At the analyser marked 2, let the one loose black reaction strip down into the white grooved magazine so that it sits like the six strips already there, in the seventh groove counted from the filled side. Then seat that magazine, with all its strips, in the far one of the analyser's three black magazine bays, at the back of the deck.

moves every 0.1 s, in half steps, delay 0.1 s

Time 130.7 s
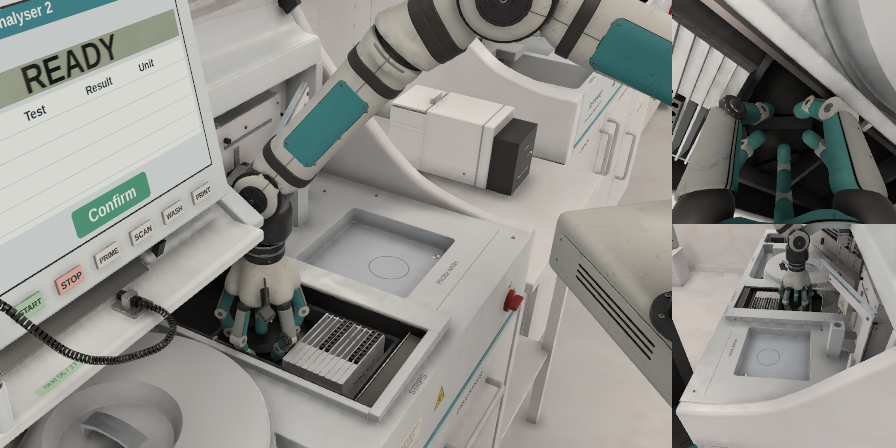C531 R481695488498600498433501574048t500468646i530490647m519526647r481526647l469490647e550558469

Rt500505500i495502500m497496500r503496500l505502500
Rt500505500i495502500m497496500r503496500l505502500
Rt500499500i495502500m497496500r503496500l505502500
Rt500499500i500500499m497495500r503496500l506501500
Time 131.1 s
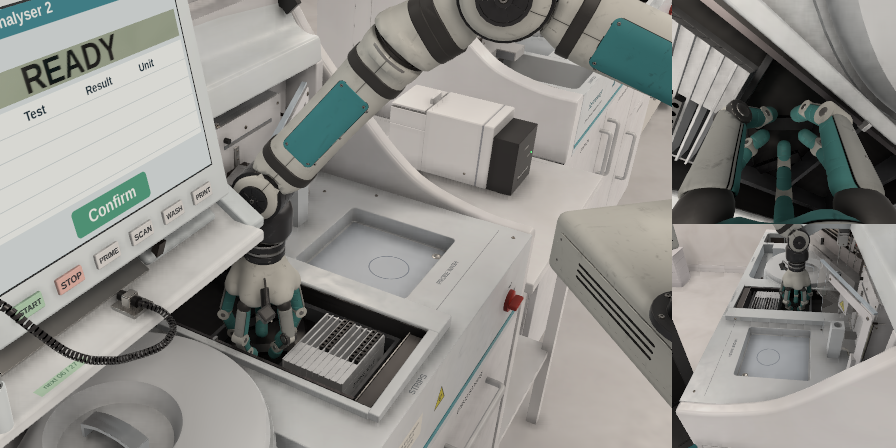C531 R481695488498600498433501574036t500474647i525492647m515522647r485521647l475492647e550558469

R503498499i500500499m497495500r503496500l506501500
Rm497495499r503496500l506501499
Rm497494499r503495500l507501499
Rm497494500r503495500
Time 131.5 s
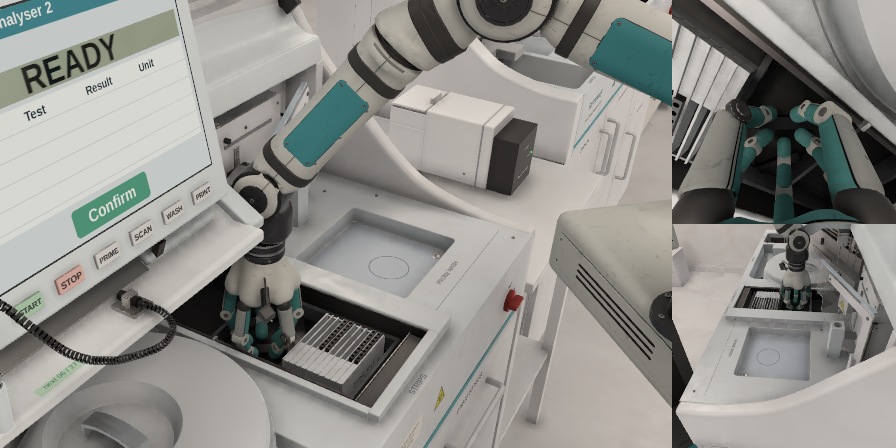C531 R481695488498600498433501574030t500472647i525492647m512518647r488516647l479494647e550558469

Rm497495500r503495500l506501500
Rm497494500r504495500l506501500
Rm496494499r504495500l506501500
Rm496493499r504495500l508501499
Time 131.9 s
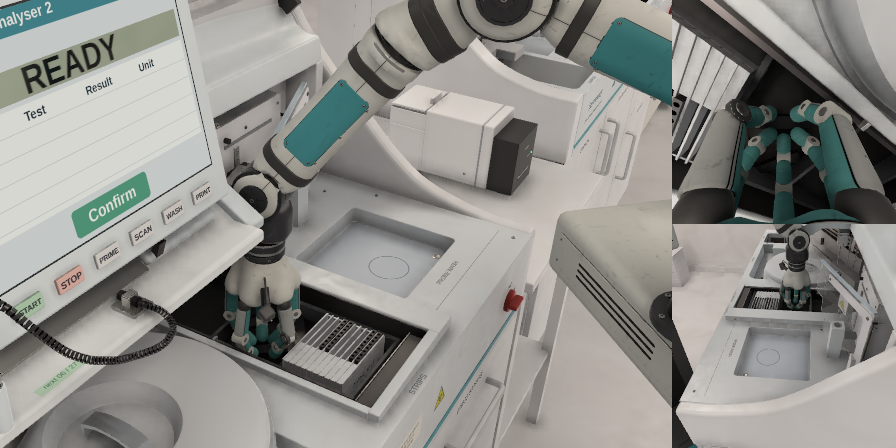C531 R481695488498600498433501574023t500472647i525491647m509514648r492511647l484496648e550558470

Rm496493499r505494501l508501499
Rm496492500r505494501l509502499
Rm495491500l510502500
Rt500504498i495503498m495493495r505494495l509503495
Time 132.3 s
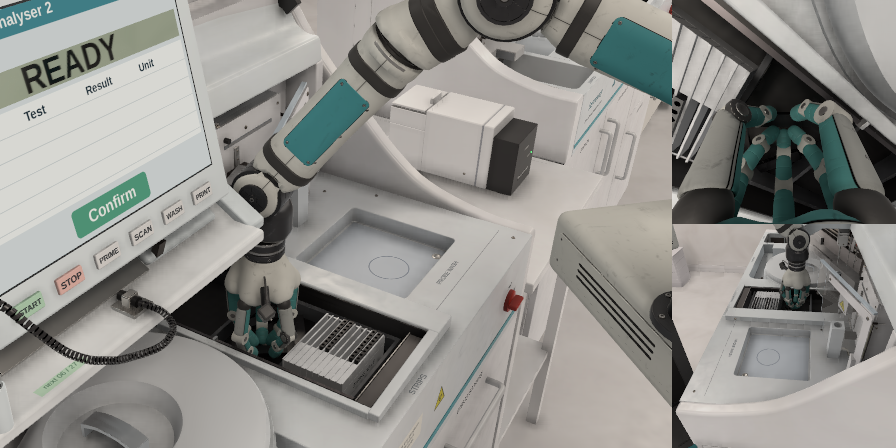C531 R481694488498600498433501574017t500472647i526490647m507510650r495507650l488496649e550557469

Rt500508497i490505496m492490490r507490491l512505491
Ri489505495m492489489r508489490l512505490
Rm492490491r507490492
hold
